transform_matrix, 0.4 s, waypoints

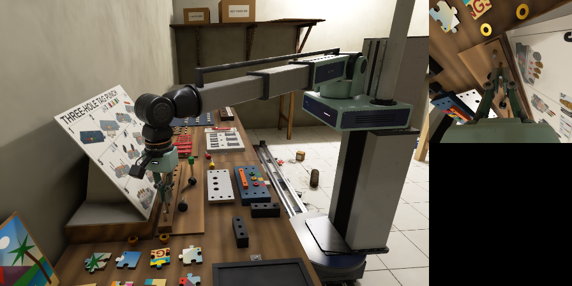R 760 533 82, 0 0 -100, 94 -34 0, 7. Base. Camera 648 1079 443, -3 -93 -37, -100 5 -3
matrix: 0.342 0.940 -0.002 0.760 0.940 -0.342 -0.002 0.533 -0.003 -0.002 -1.000 0.082; gripper: 0.007
base: 0.000 0.000 0.000

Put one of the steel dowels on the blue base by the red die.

matrix: 0.424 0.905 -0.003 0.685 0.905 -0.424 -0.001 0.515 -0.002 -0.002 -1.000 0.140; gripper: 0.000
